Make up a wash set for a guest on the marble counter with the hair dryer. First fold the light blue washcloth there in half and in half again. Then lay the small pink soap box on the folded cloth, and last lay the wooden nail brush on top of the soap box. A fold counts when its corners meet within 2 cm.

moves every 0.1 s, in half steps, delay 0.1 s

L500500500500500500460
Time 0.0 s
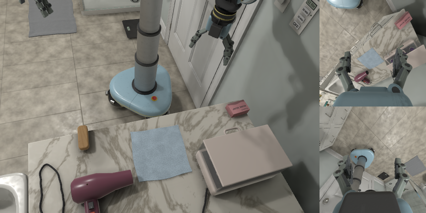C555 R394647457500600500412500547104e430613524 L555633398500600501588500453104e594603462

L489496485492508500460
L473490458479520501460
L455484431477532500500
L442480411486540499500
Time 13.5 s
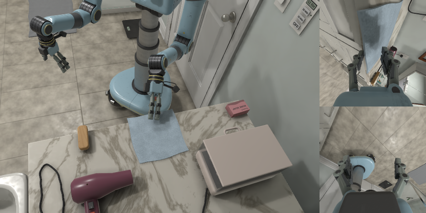C555 R395725457500600500412500547104e429692523 L514706377496551414516416449046e552703492

L498482508500500500483
L498488508
L498494508500500500481
L499500506
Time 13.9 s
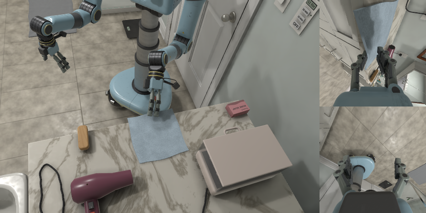C555 R395725457500600500412500547104e429692523 L514702379495551414516416449023e551703492

L499504506500500500481
L499508506
L498508508
hold
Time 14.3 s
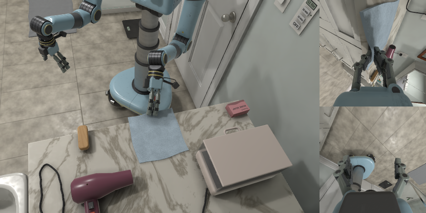C555 R395725457500600500412500547104e429692523 L513703380495552414516416448003e550704494

hold
hold
L504488493532498510500
L505476487565498522500
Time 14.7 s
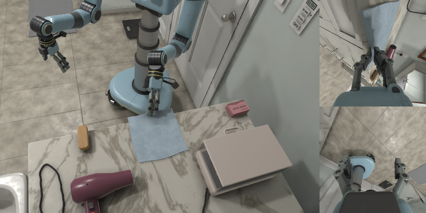C555 R395725457500600500412500547104e429692523 L513704380495553415516417447003e550704494

L505468481586500528500
L507474479592502527500
L511470474592502527500
L514468468586502526500
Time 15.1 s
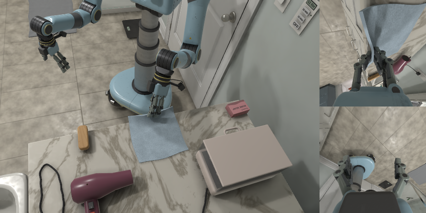C555 R395725457500600500412500547104e429692523 L514699376483589457528463412003e557693463

L517470463571500522500
L517476459553500517500
L518484453534500513500
L519490447521500507500
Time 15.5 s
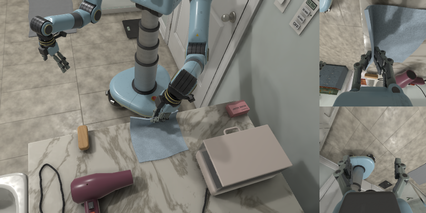C555 R395725457500600500412500547104e430692523 L517694368469595501530511405003e559672439

L520494445
L518496445
L518500445494498499500
L518504443490498498500
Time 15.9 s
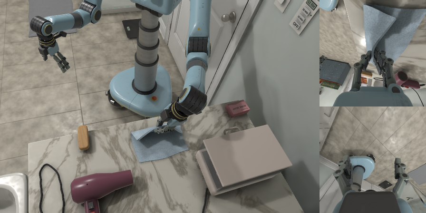C555 R395725457500600500412500547104e430692523 L521694356466594507529518406003e555655428

L518512445487500495500
L517516447485500494500
L514520454485500494500
L512522462487498495500
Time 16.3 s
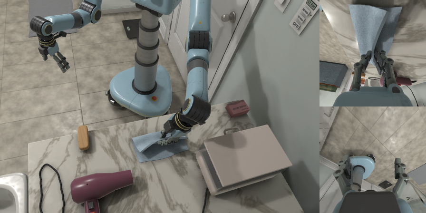C555 R394725457500600500412500547104e429692523 L525697346469595500530510405003e552645425

L509518471487500495500
L505512481486500497500
L503506488
hold
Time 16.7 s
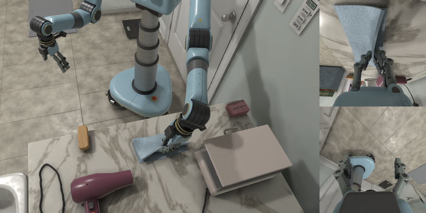C555 R395725457500600500412500547104e429692523 L526700342471595493530502405003e552643424

hold
hold
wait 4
L500500500500500498523
hold
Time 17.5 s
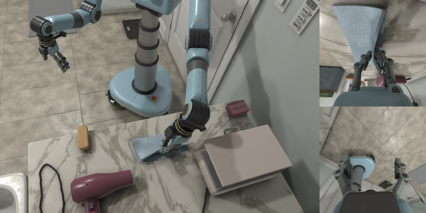C555 R395725457500600500412500547104e429692523 L526700341471595492530502405003e552644424

L501494496
L503488495
L504476493498500500500
L503466495499500496514
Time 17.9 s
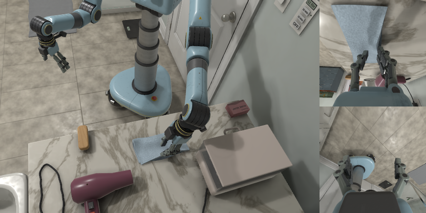C555 R395725457500600500412500547104e429692523 L526699340471596493530502405026e551641424

L499456506501500486500
L491454520506494477540
L490472524512456478540
L491492518514414487538
